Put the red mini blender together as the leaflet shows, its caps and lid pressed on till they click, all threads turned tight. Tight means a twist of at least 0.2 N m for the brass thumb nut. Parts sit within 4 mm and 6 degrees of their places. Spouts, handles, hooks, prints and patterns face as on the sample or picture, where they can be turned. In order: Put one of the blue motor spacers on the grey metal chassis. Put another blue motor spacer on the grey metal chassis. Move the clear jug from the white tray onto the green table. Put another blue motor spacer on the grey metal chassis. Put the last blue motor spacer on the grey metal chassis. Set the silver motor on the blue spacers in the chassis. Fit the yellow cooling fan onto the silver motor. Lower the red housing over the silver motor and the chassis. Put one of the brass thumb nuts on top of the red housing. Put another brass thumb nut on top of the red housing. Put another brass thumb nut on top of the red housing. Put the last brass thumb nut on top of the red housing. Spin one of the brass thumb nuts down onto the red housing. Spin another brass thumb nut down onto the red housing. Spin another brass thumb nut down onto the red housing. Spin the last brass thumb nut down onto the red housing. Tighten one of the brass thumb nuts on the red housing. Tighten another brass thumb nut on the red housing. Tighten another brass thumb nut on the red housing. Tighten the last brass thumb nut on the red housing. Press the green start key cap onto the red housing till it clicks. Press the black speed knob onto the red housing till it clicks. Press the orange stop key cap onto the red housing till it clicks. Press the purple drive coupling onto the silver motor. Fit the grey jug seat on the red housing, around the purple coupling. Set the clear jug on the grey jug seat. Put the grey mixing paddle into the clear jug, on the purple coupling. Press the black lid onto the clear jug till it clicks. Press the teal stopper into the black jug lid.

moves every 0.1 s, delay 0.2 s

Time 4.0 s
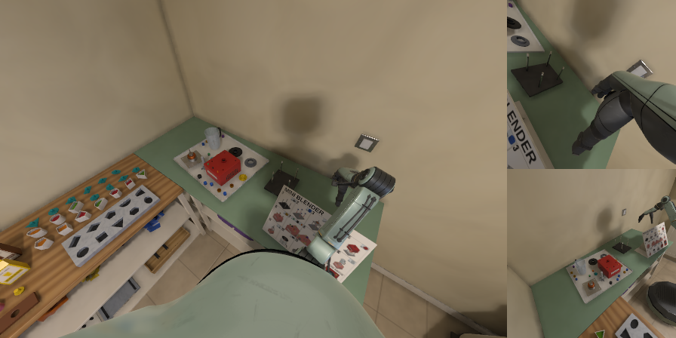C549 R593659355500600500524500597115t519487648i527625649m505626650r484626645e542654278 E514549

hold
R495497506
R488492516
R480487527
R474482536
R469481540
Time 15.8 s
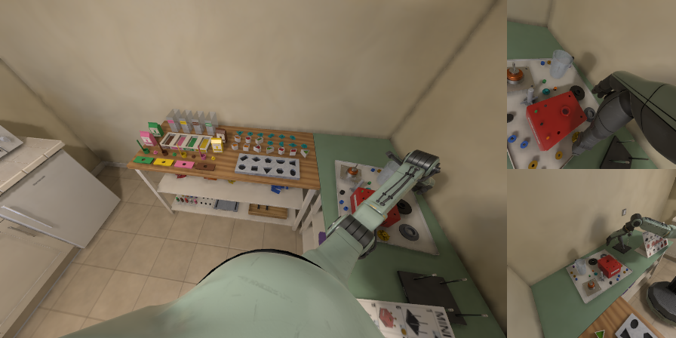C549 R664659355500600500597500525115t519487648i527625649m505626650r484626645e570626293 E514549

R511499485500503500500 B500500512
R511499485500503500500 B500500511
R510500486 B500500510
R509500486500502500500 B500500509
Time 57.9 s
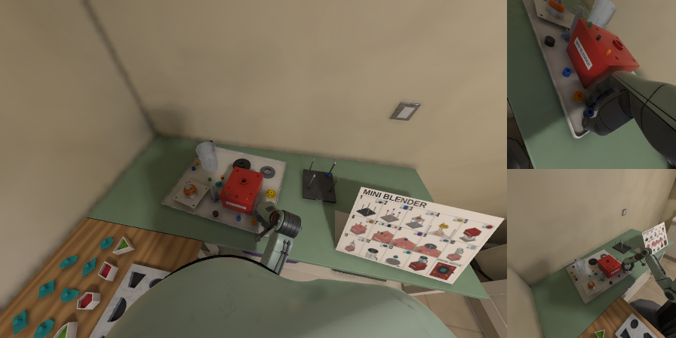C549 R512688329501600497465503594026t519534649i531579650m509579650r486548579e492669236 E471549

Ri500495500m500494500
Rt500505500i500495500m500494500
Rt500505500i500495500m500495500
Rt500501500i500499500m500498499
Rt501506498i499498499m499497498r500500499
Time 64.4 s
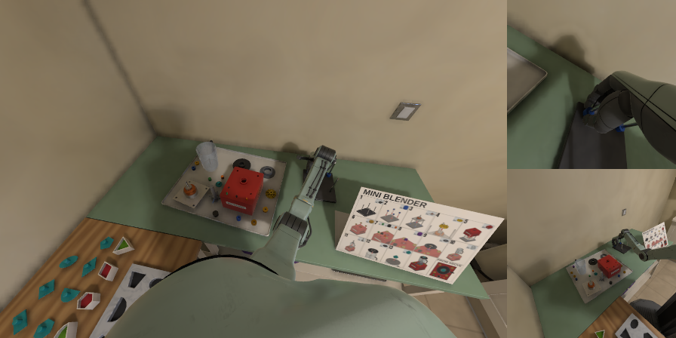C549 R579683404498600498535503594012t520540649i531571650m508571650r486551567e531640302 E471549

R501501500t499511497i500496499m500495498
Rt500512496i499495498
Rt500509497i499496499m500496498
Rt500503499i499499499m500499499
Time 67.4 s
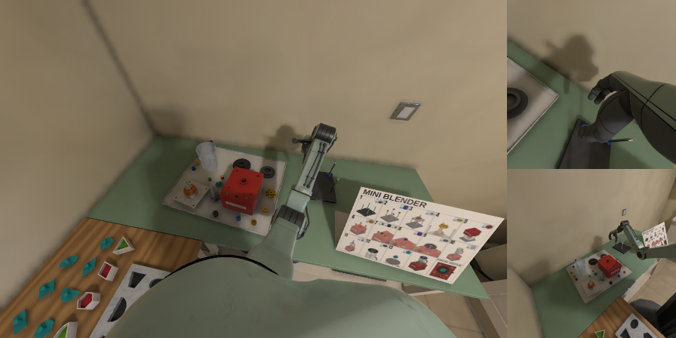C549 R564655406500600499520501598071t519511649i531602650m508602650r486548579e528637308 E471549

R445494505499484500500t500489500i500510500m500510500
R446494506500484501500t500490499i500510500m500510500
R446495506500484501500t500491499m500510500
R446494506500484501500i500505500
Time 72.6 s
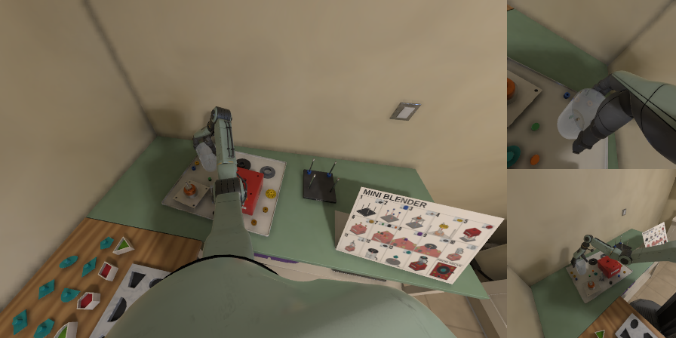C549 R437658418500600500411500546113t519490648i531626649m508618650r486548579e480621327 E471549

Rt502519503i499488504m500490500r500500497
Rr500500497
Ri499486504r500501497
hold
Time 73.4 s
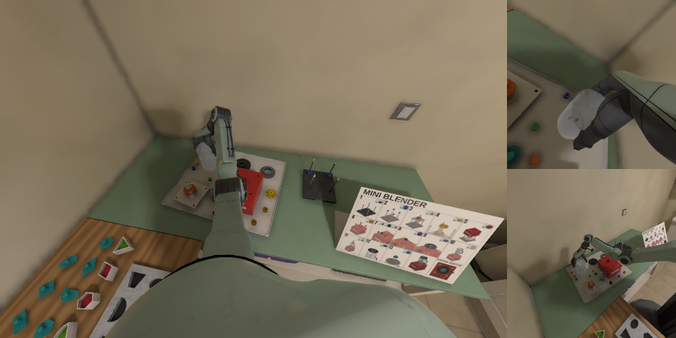C549 R437657418500600500411500546107t519494649i531624650m508615651r486550571e480621327 E471549

R500484500
Rt501520503r500501498
hold
hold
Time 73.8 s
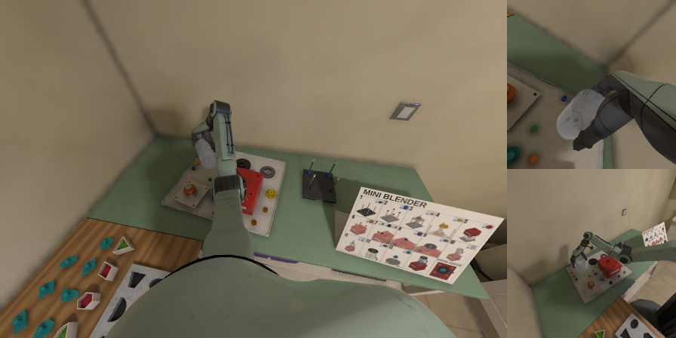C549 R437651418500600500411500546107t520493649i531623650m508615650r486551569e480619328 E471549

R493491496500503500500
R483485490500506500500
R468489483501510500500
R456497477500514500500
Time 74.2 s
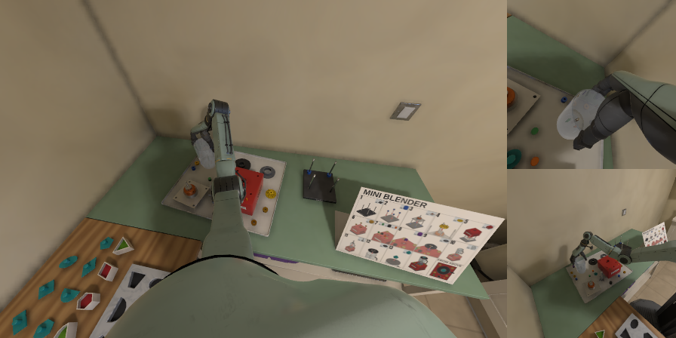C549 R434648416500600500413500550106t520494649i531623650m508615650r486551567e478621326 E471549

R450501474500516499500
R450500474501516499500
R451500474501516500500
R452500474500516500500
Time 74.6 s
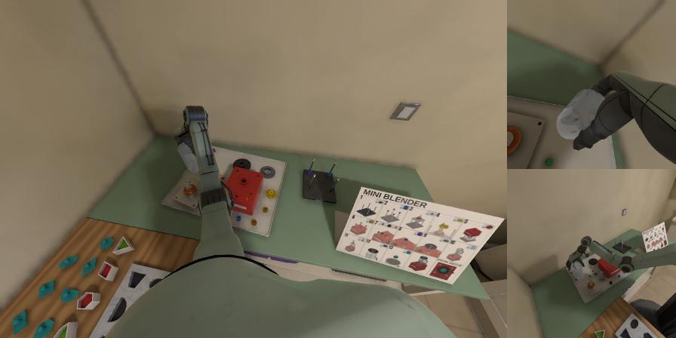C549 R416647407501600500425500566106t520494649i531623650m508616650r486551567e469627319 E471549

R452500474500516500500
R451500474500516499500
R451500474500516499500
R451500474500516500500
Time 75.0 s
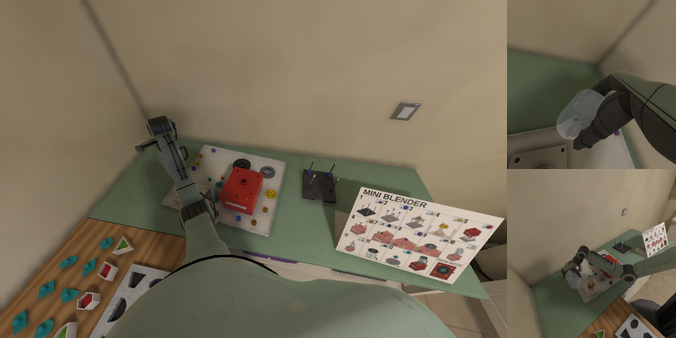C549 R395648396501600500444500583106t520494649i531623650m508616650r486551567e456632310 E471549

R452500474501516500500
R454500476501515499500
R466506483500511500500
R481512490500506500500
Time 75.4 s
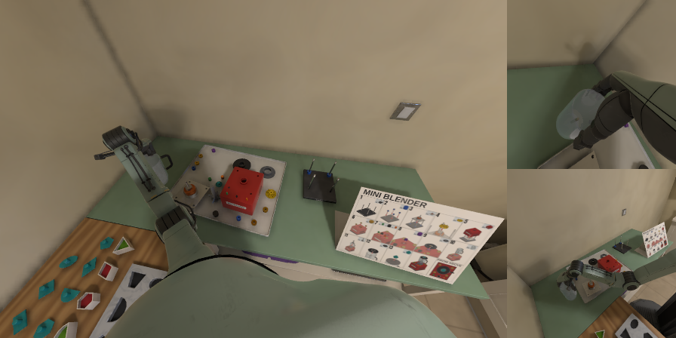C549 R373648384502600500466501594106t520494649i531623650m508616650r486551567e441629302 E471549

R494509496
R499502499
hold
hold
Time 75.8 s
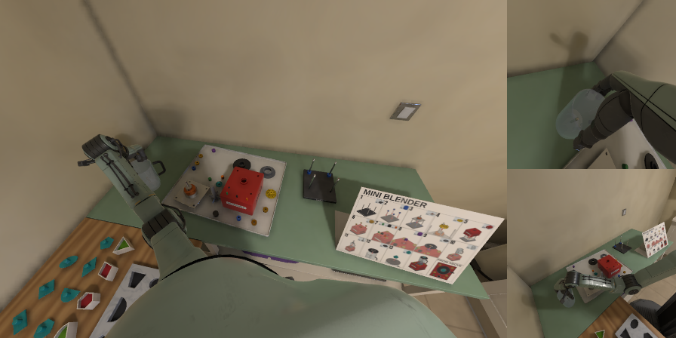C549 R366652380503600500474501597106t520494649i531624650m508616650r486551567e434627298 E471549

R501505499
R501511499i498492502
R501511499
R500507500
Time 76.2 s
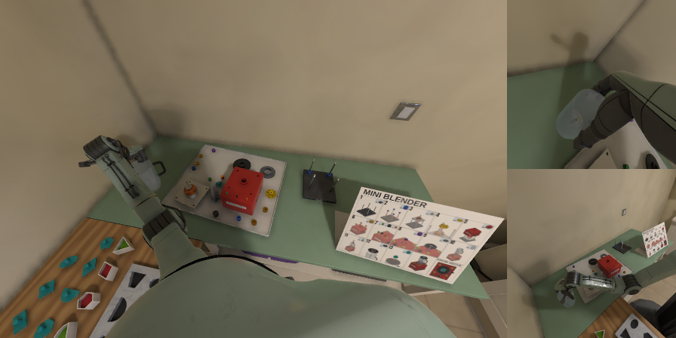C549 R366654380503600500474501597106t520494649i531624650m508616650r486551567e435627298 E471549

R500507499
R500506499
R501503500
hold
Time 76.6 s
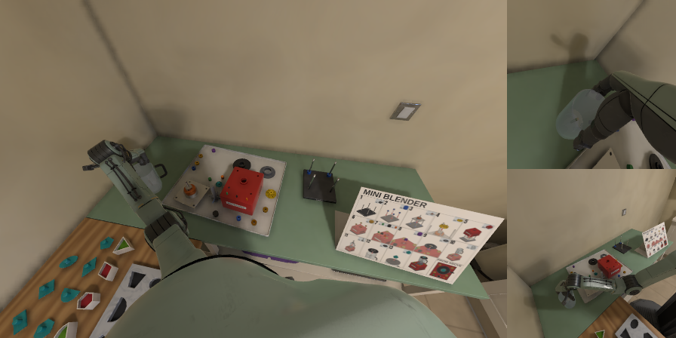C549 R366658380503600500474501597107t520494649i530625649m508615650r486551567e436629297 E471549

R501501500
hold
Rt500514502i499493502m500496500
Rt500505501i500498501m500499500
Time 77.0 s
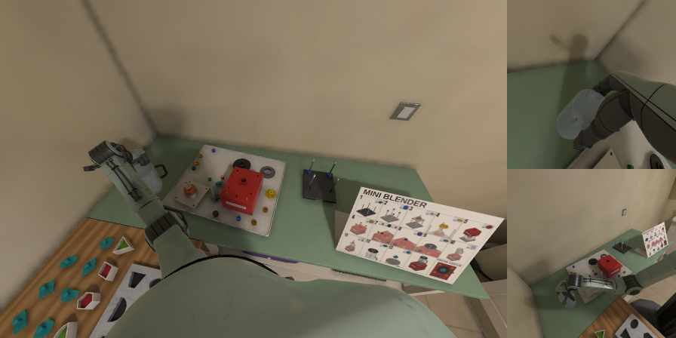C549 R366658380502600500474501597107t520494649i530624649m508615650r486551567e436629297 E471549

R500501500500501500500t500499500i500501500m500501500
Ri500501500
Rm500501500
Rt500501500m500501500
Rt500499500m500503500
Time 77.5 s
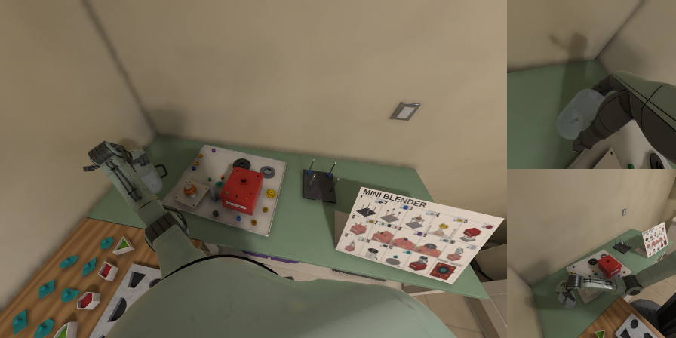C549 R366659380502600500475501597111t520491649i530626649m508617650r486551567e436629297 E471549

Rt500498499m500503500
Ri499499500
Rt501499500
hold
hold
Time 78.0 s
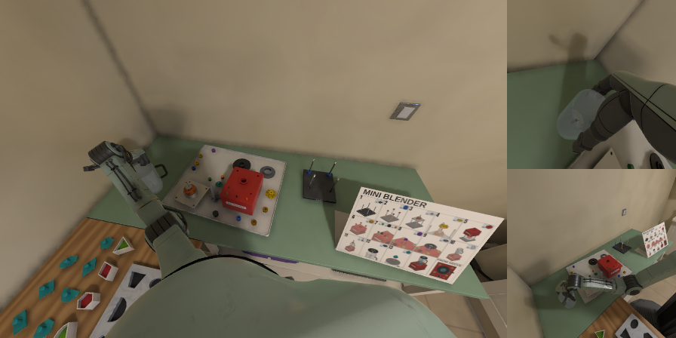C549 R366659380502600500475501597114t519489648i530624649m508620650r486551567e436629297 E471549

Rt500503501
Ri501503499
R500500500t501504501
R500492500t501504501
R500483500t501504501i500502499
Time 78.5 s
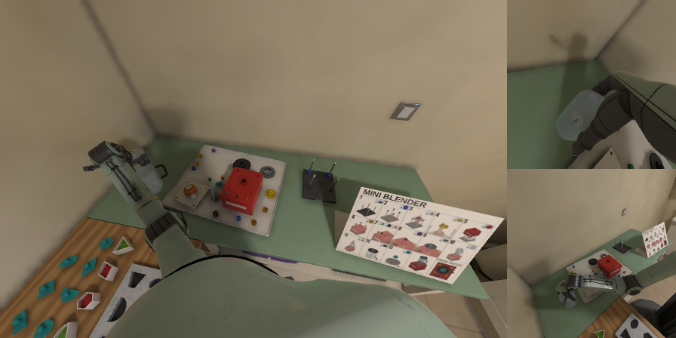C549 R366659380502600500475501597115t519487648i530623650m508620650r486551567e436629297 E471549

R500479500t500501500
R500481500t499498500m500502500r500499502
R500488500t499497499m500505500r500499506
Rt499497500i501504499r500499508
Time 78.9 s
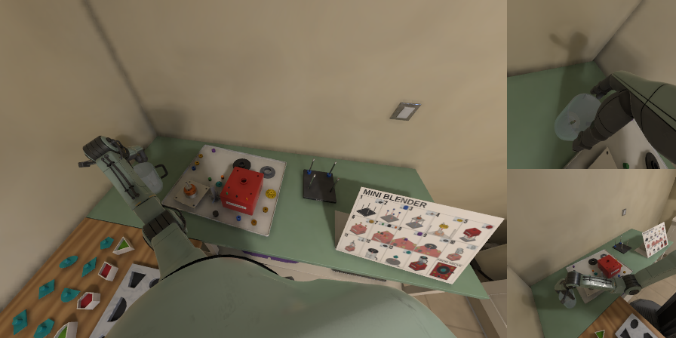C549 R366652380502600500475501597111t520491648i530621650m508620650r486551567e435627298 E471549

Rt500498500r500499507
Rt500499500r500499506
R500499500t500505501i500498500m500499499r500499505
R500495500t500509501i500494500m500495499r500499503
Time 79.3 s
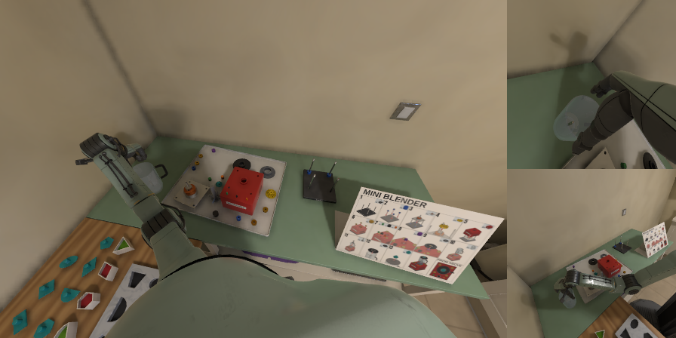C549 R366650380502600500475501597115t520488648i531624650m508625650r486550576e434626298 E471549

R500491500t500512501i500492500m500492500
R501486501i500491499m500491500
R503482502500499500500t500507500i500491499m500490500
R509484506500497500500i500490500m500489500
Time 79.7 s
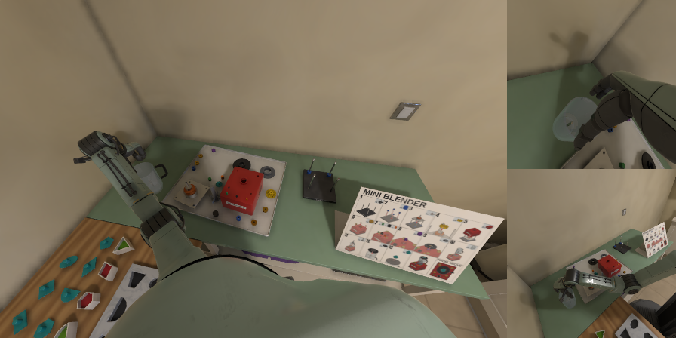C549 R366647380502600500475501597101t520497649i530616650m508619650r486548580e434626298 E471549

R515490511500496500500t500502498i500490500m500489500
R518502513499495500500t500505499i500490500m500489500
R519510514499495500500t500509500i500490500m500489500
R519515514500495500500t500510500i500490500m500489500
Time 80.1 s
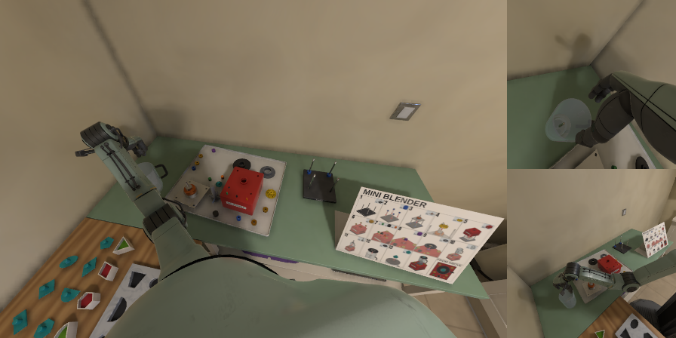C549 R370642384502600500470500595081t520503649i530603650m508605650r486548580e435624301 E471549

R518515514500495501500t500511500i500489500m500489500
R518515513499495500500t500511500i500489500m500490500
R518514513500495500500t500511500i500489500m500490500
R518515513500495501500t500510500i500495500m500490500
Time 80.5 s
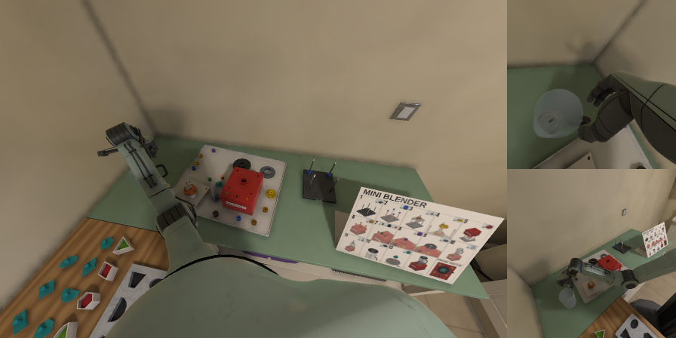C549 R379649390502600499462502592051t520518649i530587650m508589650r486548580e443628305 E471549

R518516513500495501500t500510500i500495500m500495500
R518515513500495500500t500502500i500499500m500499500
R518514514500496500500t500503499i500495499m500497499r500500499
R518515513499496500500t499500500i500499500m500498500r501500500
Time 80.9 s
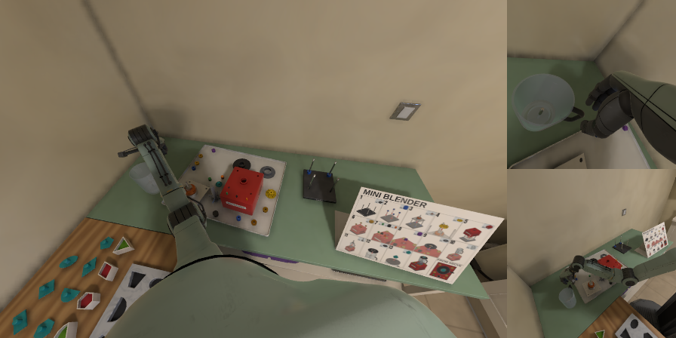C549 R386655395502600499455501589033t520528649i530580650m508581650r486548580e448631306 E471549

R518516513499495500500t500504500i500499500
R518515513500495500500r500500501
R518515513500495501500t500502500m500499500
R518515513500495501500t500508498i500496499m500496498r499500498
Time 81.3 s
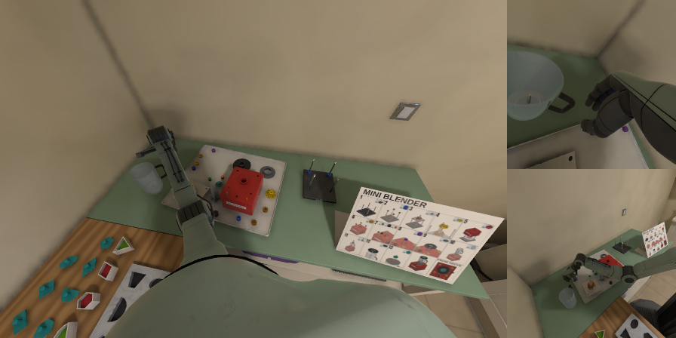C549 R394662401502600498449502586029t520530648i530579650m508579650r487548580e454632309 E471549

R518515513500495500500t500501500i501500500m501500500r500500499
R518514513500495500500t500501500i500499500m500499500
R518514513500495500500t500506499i499498500m500497500r500500498
R517514513500495500500t500499500i500501500m500501500r500500501
